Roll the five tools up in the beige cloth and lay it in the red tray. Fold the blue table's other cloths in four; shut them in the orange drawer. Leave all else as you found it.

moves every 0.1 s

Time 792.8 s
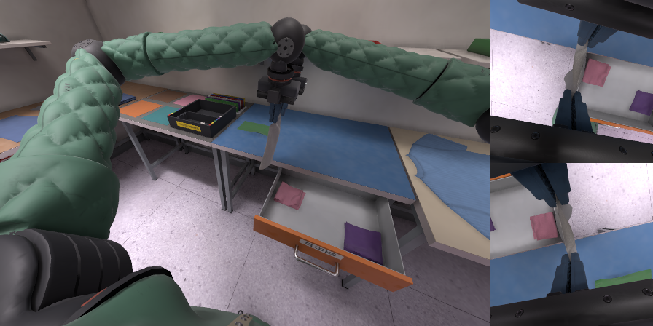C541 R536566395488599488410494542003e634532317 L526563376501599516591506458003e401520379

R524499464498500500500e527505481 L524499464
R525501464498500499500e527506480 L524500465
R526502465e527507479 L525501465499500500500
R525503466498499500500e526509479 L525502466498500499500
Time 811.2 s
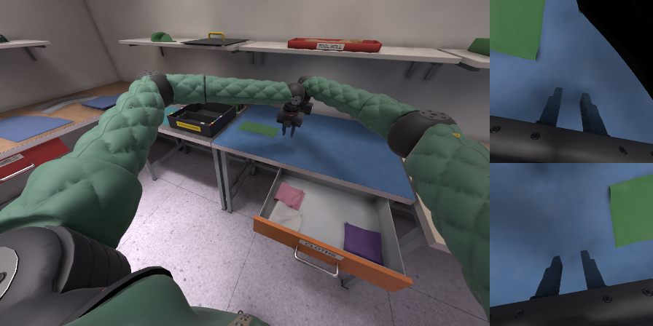C541 R572610458496600502411496545031e605550333 L555608429511597521589499455029e426540388

hold
L501498499
hold
L500498499
L501498499
R500499498
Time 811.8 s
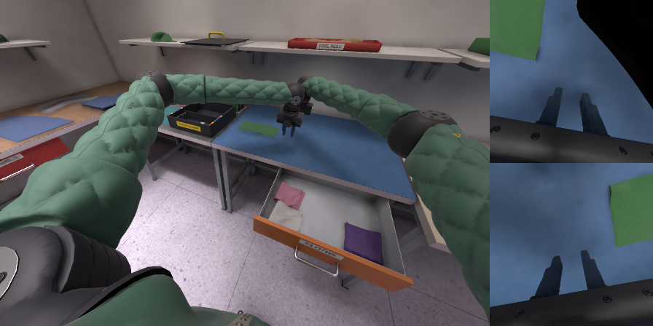C541 R572610458496600502411496545031e605550333 L555608430511597521589499455029e426540389

L501498498
hold
hold
L501498499
B501507500
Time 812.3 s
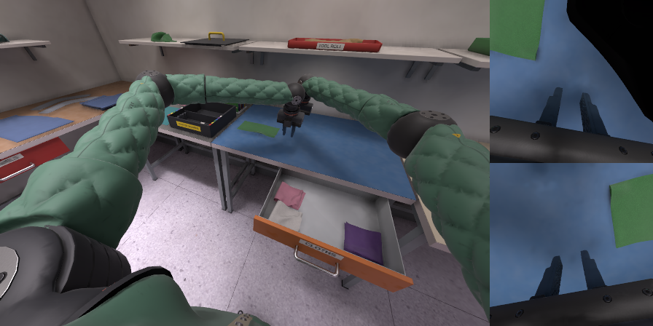C541 R572611458496600502411496545031e605550333 L555608430511597521589499455029e426540389

B503520500
B505532500
B507541500
R497499500 B508543501
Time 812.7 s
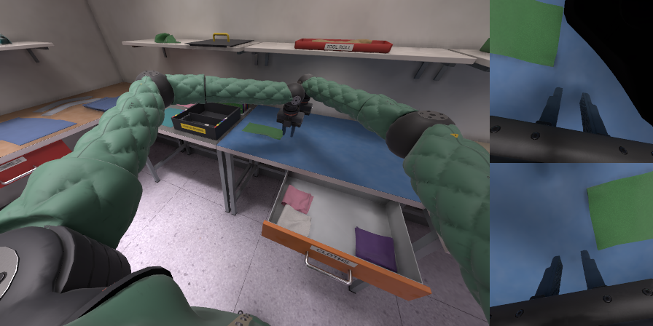C541 R571611458496600502411496545031e604550334 L555608430511597521589500455029e426540389

B507540501
B506533501
B503519500
hold
